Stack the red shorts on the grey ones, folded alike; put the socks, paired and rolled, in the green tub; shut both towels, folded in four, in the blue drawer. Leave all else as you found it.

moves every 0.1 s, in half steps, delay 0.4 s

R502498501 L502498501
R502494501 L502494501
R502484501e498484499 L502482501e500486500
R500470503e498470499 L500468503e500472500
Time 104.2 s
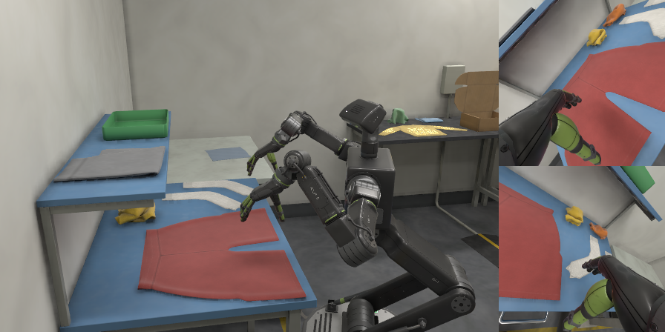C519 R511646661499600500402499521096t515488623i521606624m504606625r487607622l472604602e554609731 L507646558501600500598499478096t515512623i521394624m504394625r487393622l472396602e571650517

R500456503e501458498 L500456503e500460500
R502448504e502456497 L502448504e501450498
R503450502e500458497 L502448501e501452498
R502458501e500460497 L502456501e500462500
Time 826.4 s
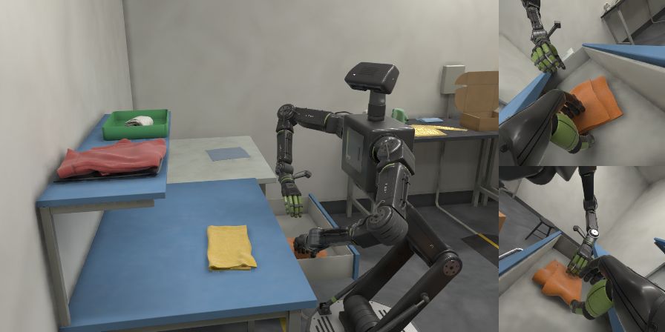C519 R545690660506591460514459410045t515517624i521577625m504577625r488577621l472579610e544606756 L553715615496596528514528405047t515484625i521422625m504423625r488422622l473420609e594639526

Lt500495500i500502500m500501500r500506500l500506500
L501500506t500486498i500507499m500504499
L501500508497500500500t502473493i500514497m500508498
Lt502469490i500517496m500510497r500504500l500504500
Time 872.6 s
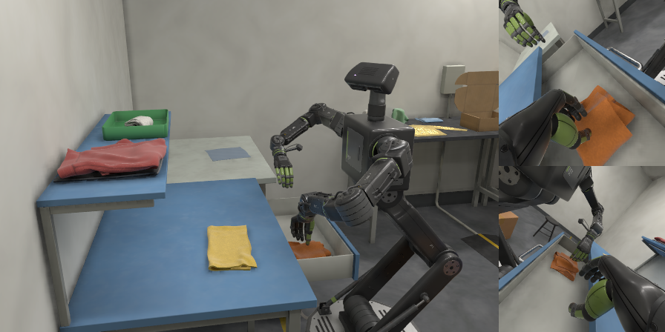C519 R538672700505594466514466407056t515511624i521583625m504583625r487583621l472586609e584609781 L551702625501600495515495401022t515472624i521435625m504435625r487434622l472433610e572628535

L500498503494500501500
L498498506493500500500t500505500i500495500m500495500r500495500l500495500e478492516
L497498508491500499500e476494520
L499498509490500497500t500505500i500495500m500496500r500495500l500495500e476496520
R501498498 L499498509490500497500m500497500
L499498509490500500500t500505500i500496500m500495500r500496500l500495500
L497498508490500500500
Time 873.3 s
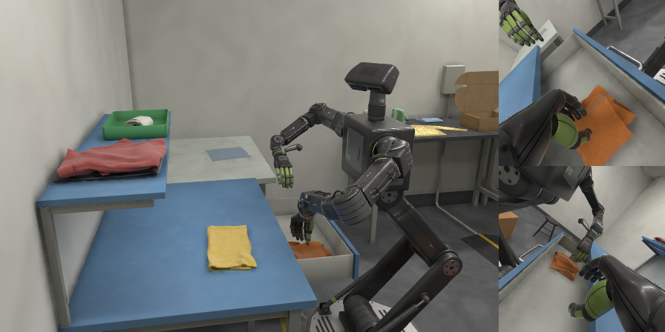C519 R538672700505594466514466407056t515511624i521583625m504583625r487583621l472586609e584609781 L551702626501600492515492401027t515474624i521433625m504432625r487432622l472430610e570627536

L498498506490500497500t500505500i500495500m500495500r500495500l501495500
L499498509490500497500
L499498509490500500500t500505500i500495500m500496500r500495500l500496500
L499498509490500500500
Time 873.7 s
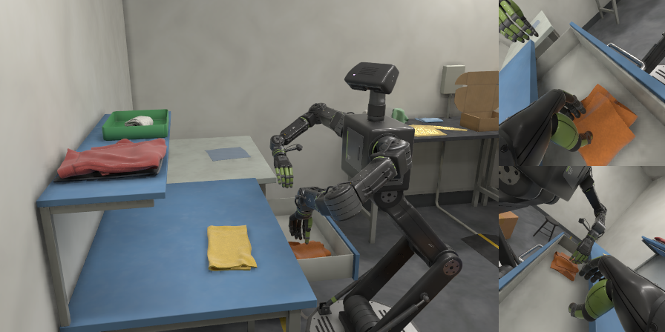C519 R538672700505594466514466407056t515511624i521583625m504583625r487583621l472586609e584609781 L550702628502599484515484402036t515479624i521427625m504427625r487427622l472425610e565627541

L498500506490500497500t500502500
L499504504487500498500
L500508503486500499500i500501500r500501500
L500512503484500498500
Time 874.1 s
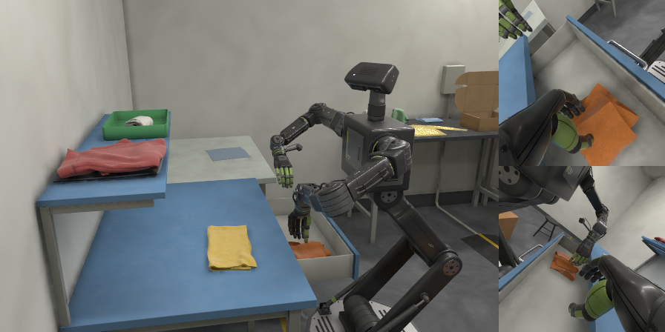C519 R538673700505594466514466407056t515511624i521583625m504583625r487583621l472586609e584609781 L549702629503597476514476404046t515484624i521422625m504422626r487422622l473420610e560626546

L499512502484500498500t500499500m500501500l500501500
L500512503485500497500
L500512503487500498500r500502500l500503500
L502508501490500497500t501495500i500503500m500502500
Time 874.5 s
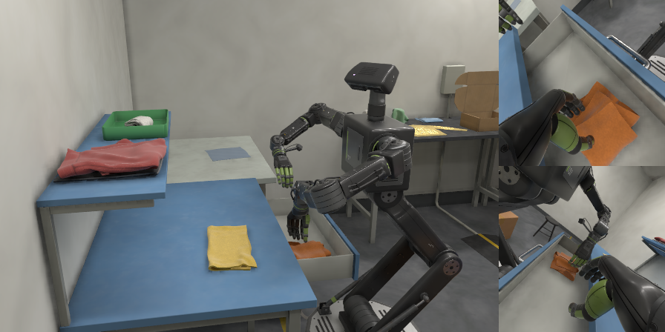C519 R538672700505594466514466407056t515511624i521583625m504583625r487583621l472586609e584609781 L549703630505594467514466407050t515486624i521420625m504420626r487420622l472418610e556626552

L501504498493500500500t500495500i500505500m500505500r500504500l500503500
L502502497494500501500i500502500m500502500l500503500
L501502496496500499500t500496500i500504500m500505500r500505500l500503500
L501502496496500499500i500501500m500501500l500503500
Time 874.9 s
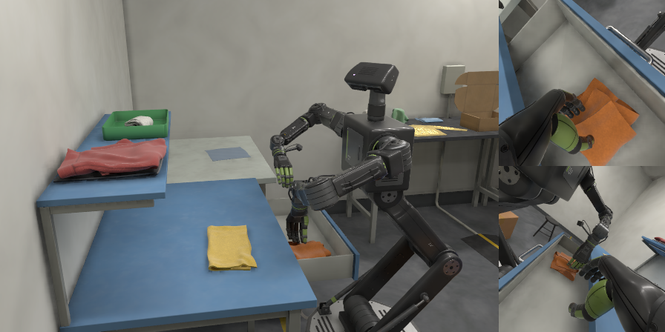C519 R538673700505594466514466407056t515511624i521583625m504583625r487583621l472586609e584609781 L549706631507590456513455411049t515485624i521421625m504421626r487421622l472419610e552627559

L502502497494500501500t501492498i499504499m500503499r500505500l500505500
L502502497493500500500t500499500i499500500m500501500
L501502498t500495499i500503500m500503499
L501500498498500499500t499501501i500503501m500503500
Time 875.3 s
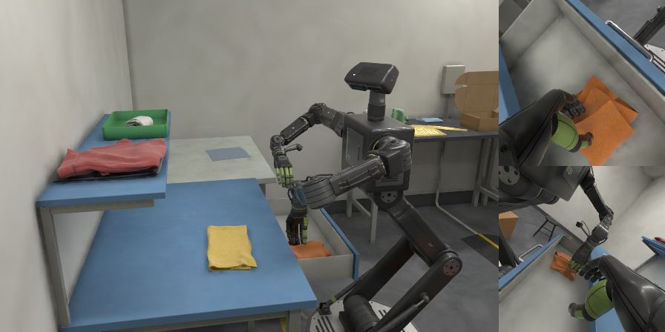C519 R538672700505594466514466407056t515511624i521583625m504583625r487583621l472586609e584609781 L548707630507587452513451414040t515480624i521425625m504425626r487425622l472423610e550627561

Lt500497500i500502500m500501500
Lt500501500i500502500m500501500
L503498500t500501500
L503498500497500500500m500501500
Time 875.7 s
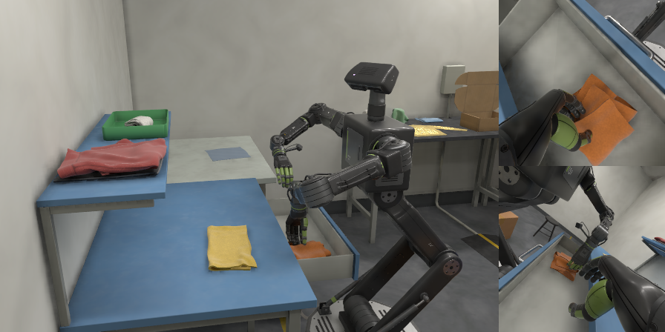C519 R538672700505594466514466407056t515511624i521583625m504583625r487583621l472586609e584609781 L548708630508585448513447416033t515476624i521427625m504428625r487430622l472428610e550627563

L504500495491500499500
L503502492482500497500
L503502490478500496500
L503500490480500498500r500504500l500504500
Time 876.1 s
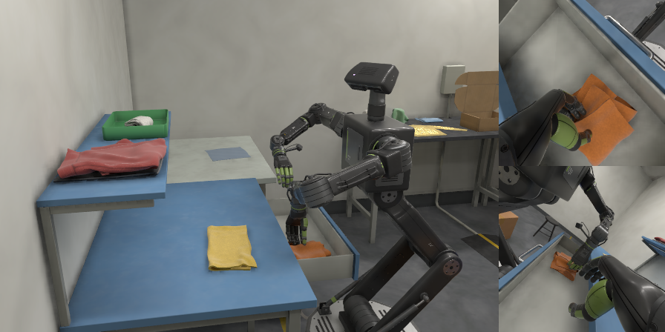C519 R538672700505594466514466407056t515511624i521583625m504583625r487583621l472586609e584609781 L549708630508585447512447416030t515475624i521431625m504430625r487430622l472428610e549627563

L503498490484500498500t500495499i500502500m500501500r500505500l500505500
L503498492487500498500t500501500i500499500m500499500r500501500l500501500
L503498492488500499500t500496500i500502500m500501500r500503500l501502500
L503498492491502499500t500502501i500499500m500499500r500498500l501498500
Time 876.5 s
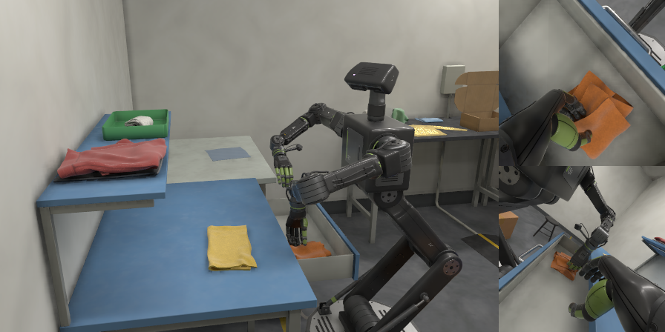C519 R538673700505594466514466407056t515511624i521583625m504583625r487583621l472586609e584609781 L549708628510577437511436424030t515476624i521431625m504430625r487430622l472428610e547627568

L503498490491500499500t500496500i500503500m500501500r500503500l500503500
L501498491491500499500t500501500i501500500r500497500l500497500
Lt500501500i500501500
Li500499500
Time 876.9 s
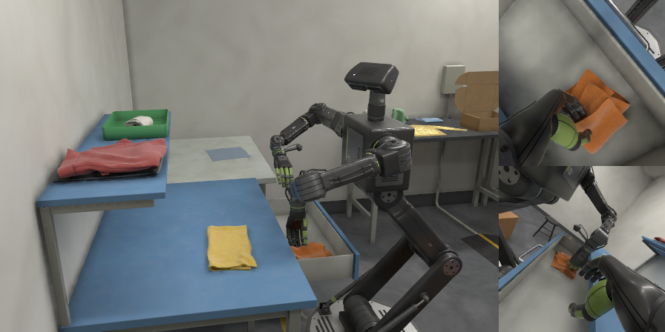C519 R538672700505594466514466407056t515511624i521583625m504583625r487583621l472586609e584609781 L549708626511570430510429431028t515474624i521431625m504430625r487434622l472432610e546626573

hold
hold
L504500495513500502500m500501500
L504498491528500505500t500499500m500499500r500503500l500503500
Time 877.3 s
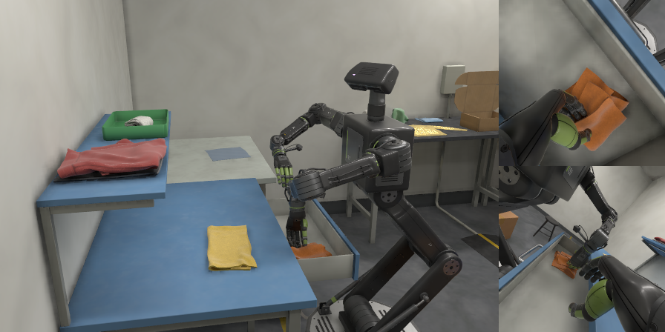C519 R538672700505594466514466407056t515511624i521583625m504583625r487583621l472586609e584609781 L549707624511567426509425434028t515474624i521432625m504431625r487432622l473429610e545626575

L504498488533500506500t501494499i500503500m500501500r500505500l500505500e525494432
L504498488533500506500t500499500i499500500m500499500r500502500l500502500
L503498490534500505500t500495499i500502499m500502500r500503499l500503500
L503500490534500505500t500502500i500501500r500498500l500498500
L503500490534500505500t500497500i500503500m500501500r500502500l500503500
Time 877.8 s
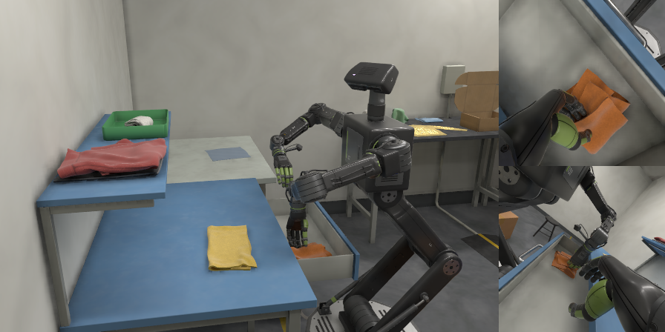C519 R538673700505594466514466407056t515511624i521583625m504583625r487583621l472586609e584609781 L549708624510572431510430429028t515475624i521432625m504431625r487431622l473429610e547626568

L503500490531500505500t500500501m500503501r501500500l500500499
L501498491518500503500t500497500i500501500m500501500r500503500l500503500
Lt500498500i500503500m500504500
L501500498t500497499i500502499m500501499r500504500l500504500
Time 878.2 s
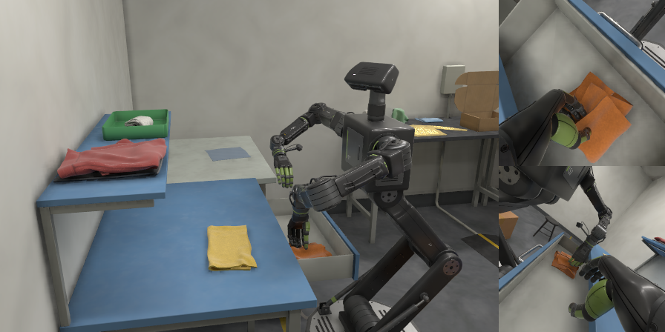C519 R538672700505594466514466407056t515511624i521583625m504583625r487583621l472586609e584609781 L550708623507588454513453412023t515471624i521433625m504432625r487435622l472433610e555626553

L501500498497500500500t500493498i500504499m500502499
L502500497t500501500i501500500m501500500r500503500l500503500
Lt500497499i500502500m500501500
Lt501493498i500504499m500503500
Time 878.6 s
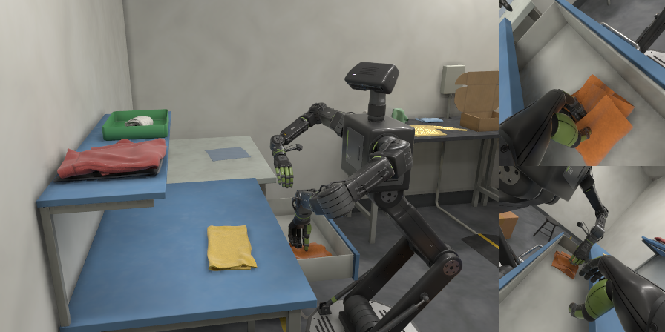C519 R538672700505594466514466407056t515511624i521583625m504583625r487583621l472586609e584609781 L550708622505594467513467407019t515469624i521435625m504434625r487437622l472435610e561627546

Lt501488496i499507498m500504499
Lr500501500l500501500
Lt500494498i500504499m500502499
Lr500502500l500502500
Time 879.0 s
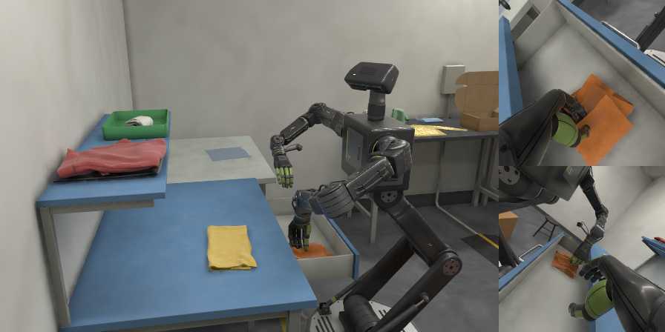C519 R538673700505594466514466407056t515511624i521583625m504583625r487583621l472586609e584609781 L550709622505594466513466407015t515467623i521438625m504436625r487440622l472438609e561627546

Lt500495499m500501500
Lm500501500
Li500504499m500502500
Lt500494498i500505499r500501500l500501500
L502494501
L502488504t501494498m500501500r500502500l500501500
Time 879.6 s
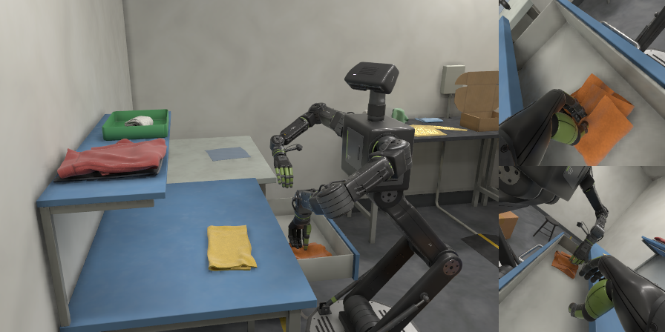C519 R538672700505594466514466407056t515511624i521583625m504583625r487583621l472586609e584609781 L550709622505594466513466407002t516458621i521442624m504440624r487442622l472441610e561627546

L501486506i499505498m500501500l500501500
L501486506i499506498
L501486506t502494498m500502500l500501500
L501484506
L502488504t502493498
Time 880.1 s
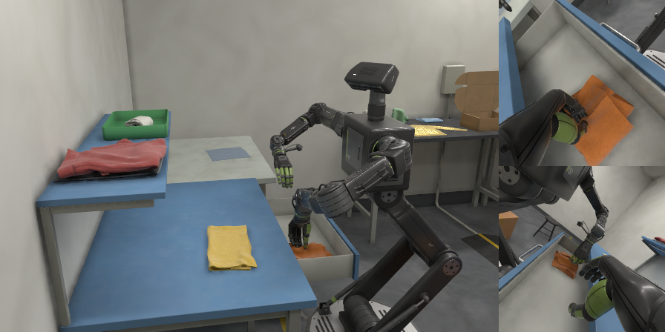C519 R538672700505594466514466407056t515511624i521583625m504583625r487583621l472586609e584609781 L550708622505594466513466407000t515457621i521442624m504442624r487443622l472441610e560627546

L502494501r500501500l500501500
Li500506498
Li500507498m500502499
Lt502493497r500501500
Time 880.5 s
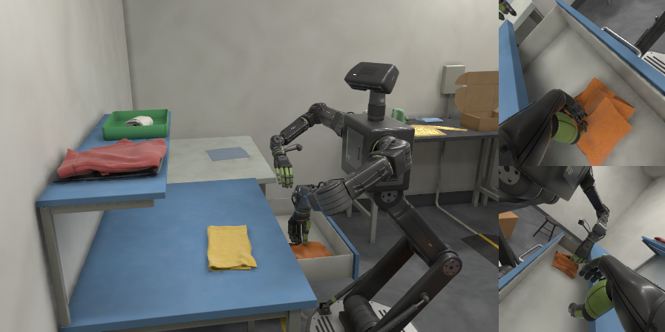C519 R538672700505594466514466407056t515511624i521583625m504583625r487583621l472586609e584609781 L549705624505594466514466407000t515457621i521443624m504443624r487445622l472443610e559626547

Ll500501500
hold
L502496501
L500486507
L501476513
L500476517
L500480517
L497484518e484488518
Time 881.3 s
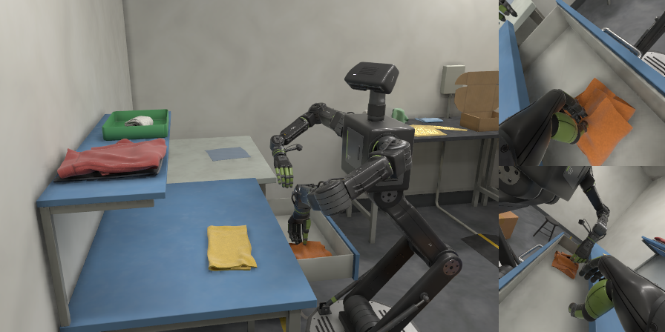C519 R538672700505594466514466407056t515511624i521583625m504583625r487583621l472586609e584609781 L549704624505594466513466407000t515457622i521443625m504443624r487446622l472444610e559626547

L498488520
L499490522
L499492522
L498492523
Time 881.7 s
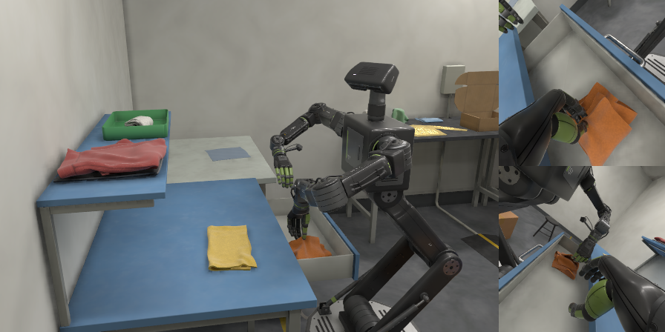C519 R538673700505594466514466407056t515511624i521583625m504583625r487583621l472586609e584609781 L549700628505594466514466407000t515457622i521443625m504443624r487446622l472444610e557624550

L498494526
L496494526
L497496528
L499496529
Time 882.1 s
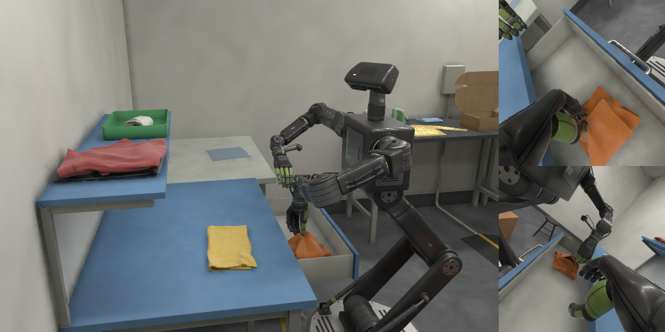C519 R538673700505594466514466407056t515511624i521583625m504583625r487583621l472586609e584609781 L548698632505594466513466407000t515457622i521443625m504443624r487446622l472444610e554623554

L498496526
L499498514
hold
L501498498
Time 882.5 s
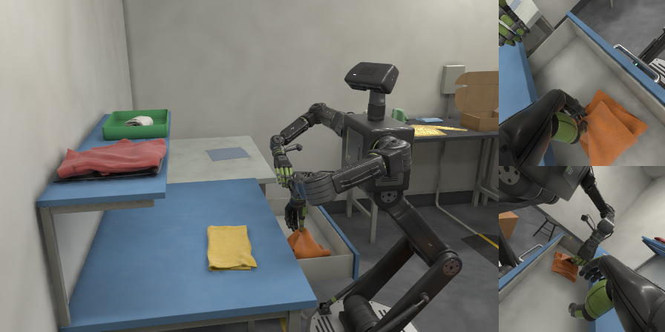C519 R538672700505594466514466407056t515511624i521583625m504583625r487583621l472586609e584609781 L547697639505594466513466407000t515457622i521443625m504443624r487446622l472444610e550623560

hold
hold
L500504507496500499500
L497510515491500499500
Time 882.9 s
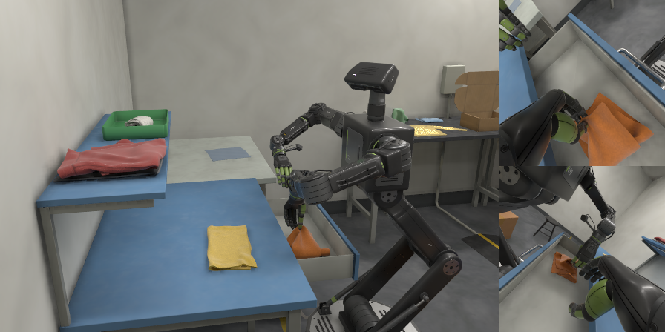C519 R538672700505594466514466407056t515511624i521583625m504583625r487583621l472586609e584609781 L547697643505594466514465407000t515457622i521443625m504443624r487446622l472444610e549624563

L497514518488500499500
L498514516487500498500
L498514513487500498500
L496516512488500499500
L498516513488500499500
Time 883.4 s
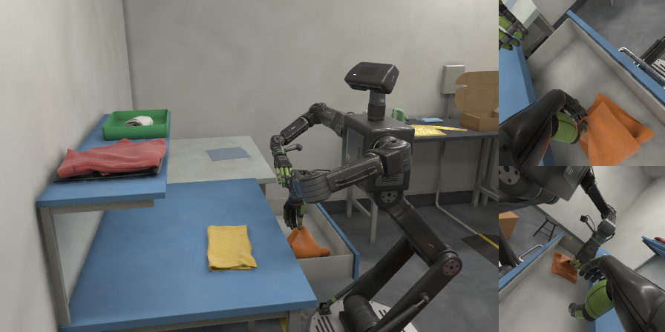C519 R538672700505594466514466407056t515511624i521583625m504583625r487583621l472586609e584609781 L546698644505593463513462408000t515457622i521443625m504443624r487446622l472444610e547624567

L498516513488500499500
L496516512488500499500t502492497
L497516510488500499500
L499518509491500499500
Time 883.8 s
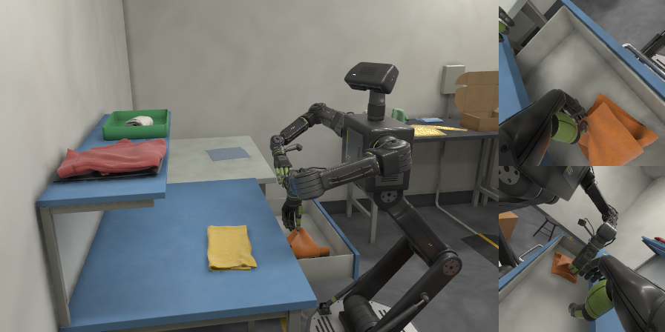C519 R538673700505594466514466407056t515511624i521583625m504583625r487583621l472586609e584609781 L545702647507588454513453412000t515458622i521443625m504443624r487446622l472444610e545626575

L498518506491500499500
L499510504493500500500
hold
hold
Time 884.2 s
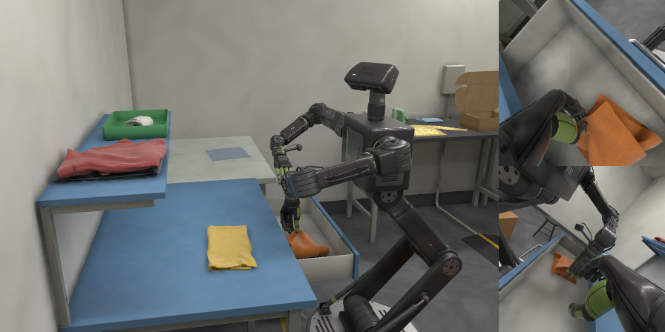C519 R538673700505594466514466407056t515511624i521583625m504583625r487583621l472586609e584609781 L544705650508584446512445417000t515458622i521443625m504443624r487446622l472444610e543627584

hold
hold
hold
hold
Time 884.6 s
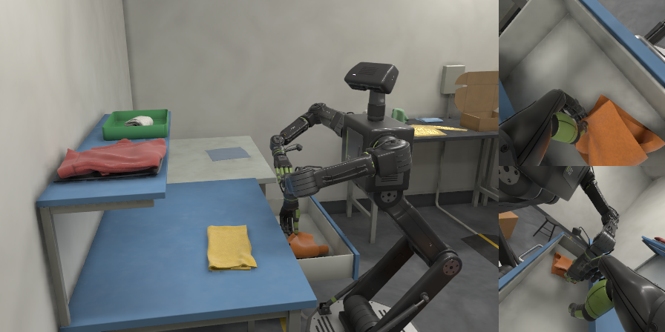C519 R538673700505594466514466407056t515511624i521583625m504583625r487583621l472586609e584609781 L544708651509581442512441420000t515458622i521443625m504444624r487446622l472444610e543629588

L501498498
L502496497
L507490497503504500500
L513484499504508501500e497486493
L516482499506510502500
L516484499507510500500
L517486497507508500500
L518488498507508500500
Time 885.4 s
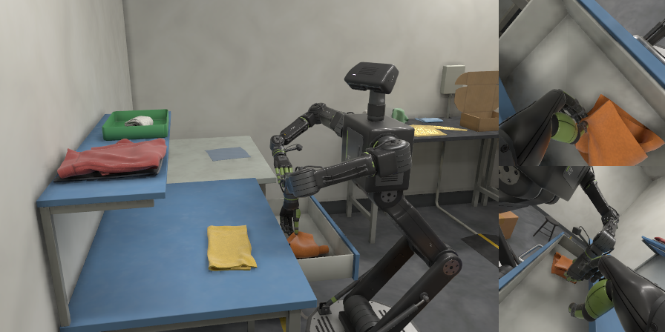C519 R538673700505594466514466407056t515511624i521583625m504583625r487583621l472586609e584609781 L544707651508581442511442419000t515458622i521443625m504444624r487446622l472444610e543628587

L518490498504510501500
L518492498503510500500
L518492498503508500500
L520494500503508500500
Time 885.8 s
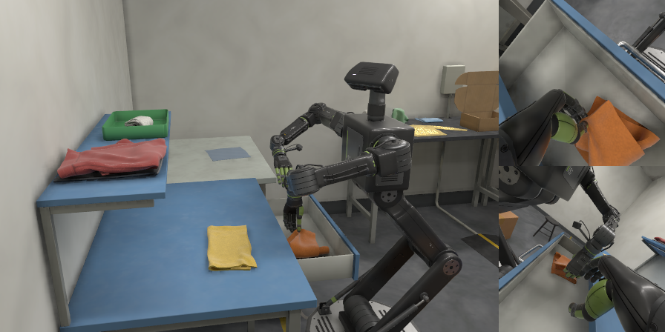C519 R538672700505594466514466407056t515511624i521583625m504583625r487583621l472586609e584609781 L547704651503584446505446416000t515458622i521443625m504444624r487446622l472444610e543626585

L521494498503508500500
L520496497503508500500
L514498498
hold
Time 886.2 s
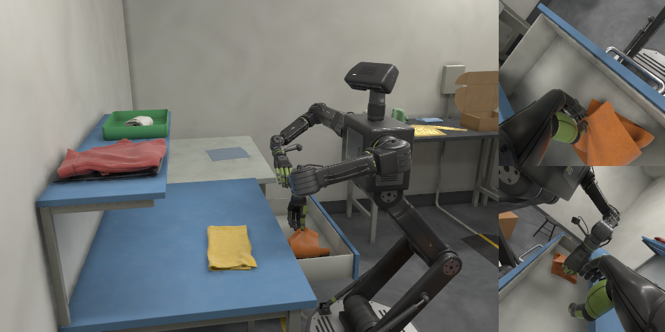C519 R538673700505594466514466407056t515511624i521583625m504583625r487583621l472586609e584609781 L551703651500586448499448414000t515458622i521443625m504444624r487446622l472444610e543626583

hold
L501498498
hold
hold
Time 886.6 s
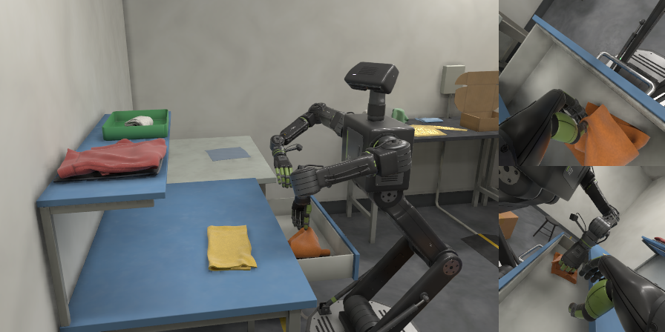C519 R538672700505594466514466407056t515511624i521583625m504583625r487583621l472586609e584609781 L554702651497587450495450414000t515458622i521443625m504444624r487446622l472444610e543626582

hold
hold
hold
L493502503499496502500
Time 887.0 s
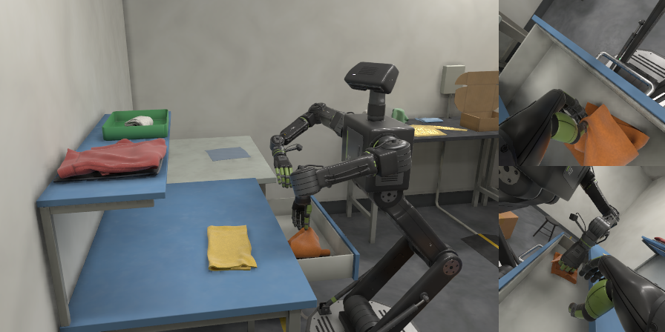C519 R538672700505594466514466407056t515511624i521583625m504583625r487583621l472586609e584609781 L554702651497587450495450414000t515458622i521443625m504444624r487446622l472444610e543626582

L485506507497492500500
L481508509496488499500
L481508509494488501500
L482508504494488501500
L483508500494490501500
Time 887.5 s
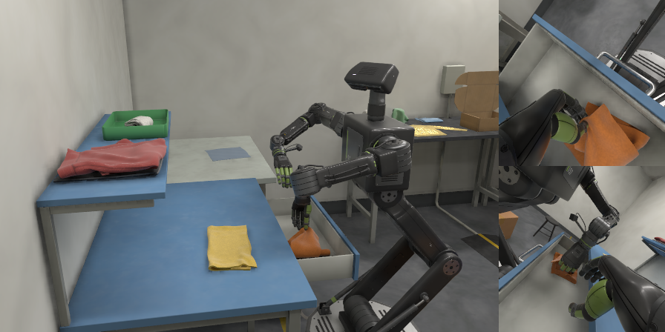C519 R538672700505594466514466407056t515511624i521583625m504583625r487583621l472586609e584609781 L553702651498586450496450414000t515458622i521443625m504444624r487446622l472444610e543626583

L483510500494488501500
L482512497496488499500
L482512497496488499500
L484508498494488501500m500501500
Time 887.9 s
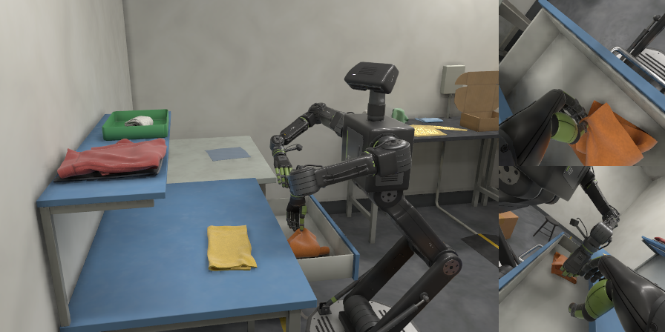C519 R538673700505594466514466407056t515511624i521583625m504583625r487583621l472586609e584609781 L549705653503584446503446416000t515458622i521443625m504444624r487446622l472444610e543627586

L491502496t501496499i499504499m500500501r500498500l500498500
L499496492t501506501i500497500m500495501r500492500l500493500
L503492490500500500500t500512502i500493501m500492501r500491500l500490500
L504492491t501513503i500493501r500491500l500491500
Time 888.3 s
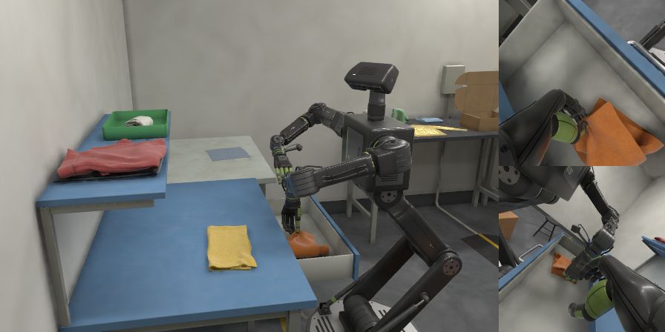C519 R538672700505594466514466407056t515511624i521583625m504583625r487583621l472586609e584609781 L545707653508582443511443419000t515458622i521443625m504444624r487446622l472444610e543629588

L504494495503500500500t500513502i500491501m500492501r500492500l501492500
L501494498504500501500t500507501m500495500r500494500l501494500
L502494501504500501500t500507500i500493500m500494500r500493500l500493500
L500494503504500501500t500503500i500497500m500497500r500496500l500496500e497490500
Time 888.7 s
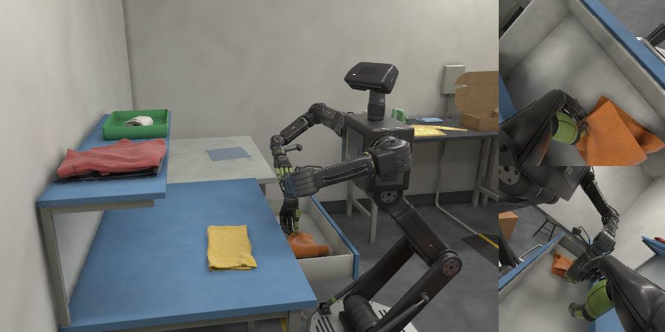C519 R538672700505594466514466407056t515511624i521583625m504583625r487583621l472586609e584609781 L544707651510581442513441420007t515462623i521441625m504440625r487440622l472439610e543629588

L501496506508500503500t500504500i500496500m500496500r500496500l500496500e498494499
L500496510510500503500t500504500i500497500m500497500r500497500l500497500
L500496510513500502500t500503500
L500496510513500502500t500503500i500498500m500497500r500498500l500497500
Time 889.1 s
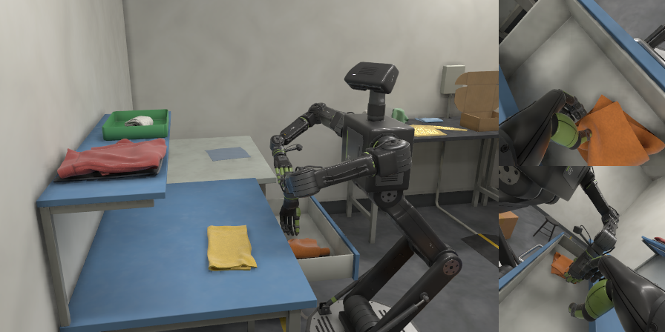C519 R538672700505594466514466407056t515511624i521583625m504583625r487583621l472586609e584609781 L544706651509582444513443419028t515474625i521432626m504432625r487431622l473430610e543628586

L500496510512500501500m500498500
L500494510512500501500r500499500
L503484507515500503500
L507472500516500504500
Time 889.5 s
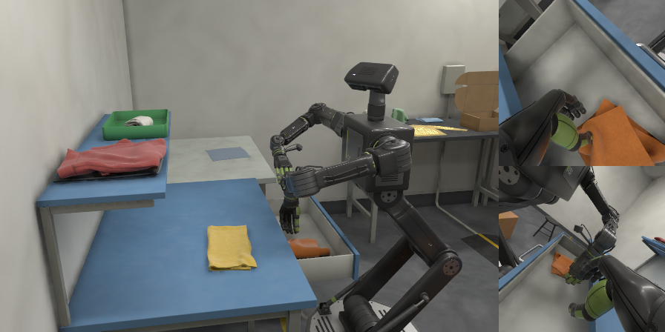C519 R538672700505594466514466407056t515511624i521583625m504583625r487583621l472586609e584609781 L544706654508586450514449415036t515479625i521427626m504428625r487427622l472425610e543628585

L510464497519502504500
L510464497518502503500
L508464499518502503500
L510468497516502502500
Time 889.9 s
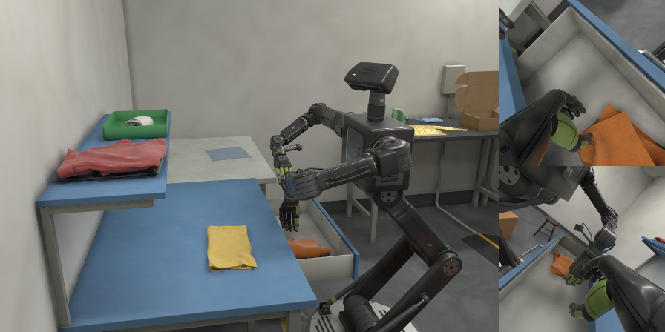C519 R538673700505594466514466407056t515511624i521583625m504583625r487583621l472586609e584609781 L543705656507591459515458410039t515480625i521426626m504426625r487426622l473423610e544629581

L507480497512500501500
hold
L503498500500500500500
hold
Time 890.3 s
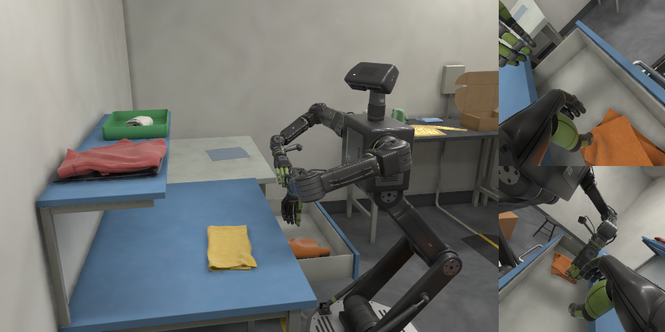C519 R538672700505594466514466407056t515511624i521583625m504583625r487583621l472586609e584609781 L545697656504596472514471405039t515480625i521426626m504426625r487426622l473423610e546627573

L502500497t500498500i500502500r500502500l500502500
L508504486504498501500t501493499i500504499m500502500
L514508473510494503500t500496500i500504500m500504500r500504500l500503500
L517510466513494502500t501488497i500507498m500504499l500503500
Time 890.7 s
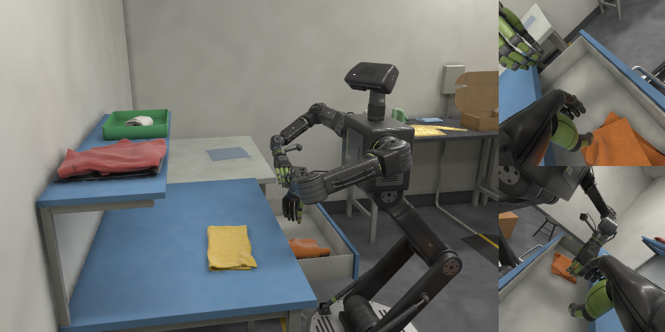C519 R538672700505594466514466407056t515511624i521583625m504583625r487583621l472586609e584609781 L546695657504597476514476404039t515480625i521426626m504426625r487426622l473423610e547627570

L517508466513494502500t500498500i500503500m500504500r500504500l500503500
L518508468510494503500t500493498i500503499m500502499l500503500
L517510470510494503500t500491498i500504499m500503499r500501500
L514516478510496503500t499504501i500498501m500501500
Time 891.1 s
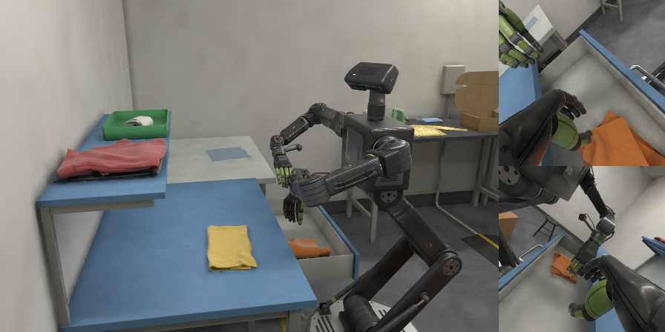C519 R538673700505594466514466407056t515511624i521583625m504583625r487583621l472586609e584609781 L547696654503598480516479404032t515476624i521430625m504427625r487428622l473425610e549628566

L509520484509496501500t500508502i500496501m500499501r500498500l500499500
L507520487506496502500e517512483
L507520487506496502500t500506500i500497500m500498500r500498500l500498500
L508520489506498502500t500503500m500498500
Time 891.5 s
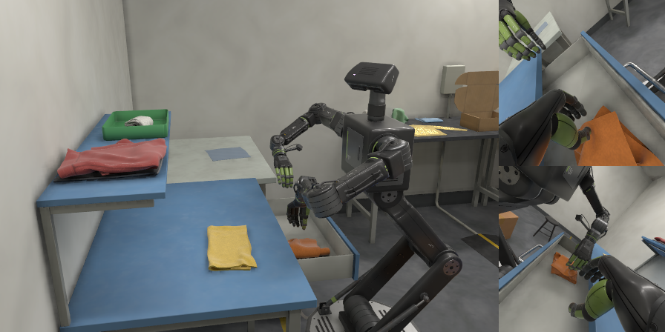C519 R538672700505594466514466407056t515511624i521583625m504583625r487583621l472586609e584609781 L550699648502599489521489403021t515468623i521434624m504431624r487431622l472429610e556632555

L509522487506498502500t500502500i500498500m500498500r500498500l500498500
L507520487508496503500m500498500
L507520487506496502500t500501500
L506520492504498501500
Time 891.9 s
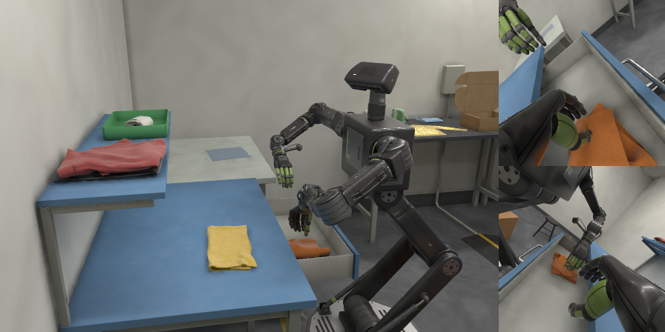C519 R538672700505594466514466407056t515511624i521583625m504583625r487583621l472586609e584609781 L552703645501600495524494403031t515476624i521430625m504430625r487430622l472428610e560636550

L502520497
L501518498
L503516500
hold
